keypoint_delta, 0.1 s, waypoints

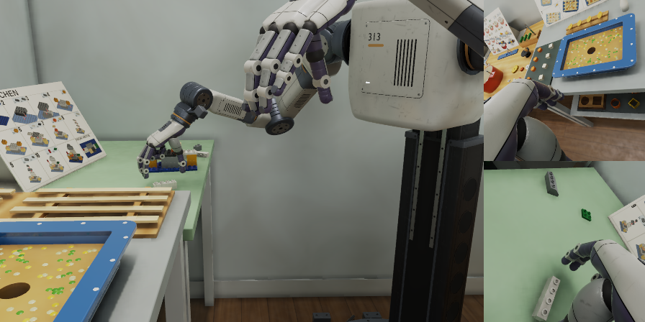R -216 337 1135, 0 100 1, -92 0 -38, 86, tips 15 -4 124, 24 97 125, 6 97 125, -10 40 66, -21 39 59. L 58 65 523, 0 100 0, 82 0 58, 96, tips 15 12 123, 21 -106 124, 4 -106 125, -13 -107 122, -28 -104 102. Base. Camera 1150, 0 26 96, 100 1 0

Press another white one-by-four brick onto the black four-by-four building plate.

R500505500504500503496500497t499500500i500500500m500500500r500500500l500500500 L500500500
